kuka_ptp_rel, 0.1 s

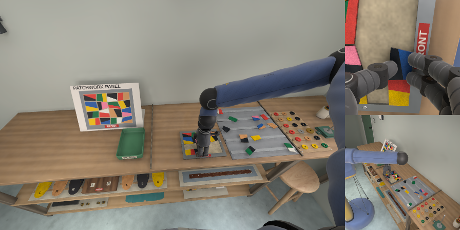R joints 94 43 -115 129 -71 -12 -6, 543 -199 26, 0 0 -100, -100 0 0, 13, tips 0 -19 177, 15 17 178, -15 17 178. Torso joints 717. Base. Head -5 45. Camera 138 -13 730, 71 -5 -71, -8 -100 0

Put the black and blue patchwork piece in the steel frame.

GRIP(17.3)
SET_thumb({thumb_x 0.0, thumb_y -2.5, thumb_z 0.5})
SET_index({index_x 0.0, index_y 1.5, index_z 0.5})
SET_middle({middle_x 0.0, middle_y 1.6, middle_z 0.4})
